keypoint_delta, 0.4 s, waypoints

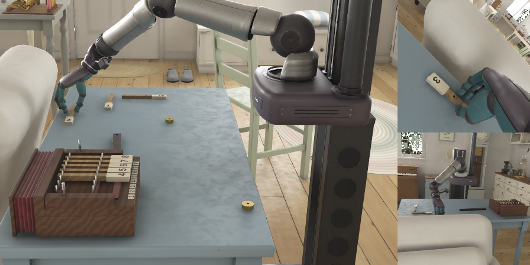R -392 625 1794, -7 100 -2, -96 -7 -28, 19, tips 15 30 124, 21 64 126, 4 64 126, -13 64 122, -28 66 110. Base. Camera 1431, 1 36 93, 100 -2 0

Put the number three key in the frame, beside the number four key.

R500511500489499497510500503t501505500i500493499m500494499r500492500l500492500 B500500500
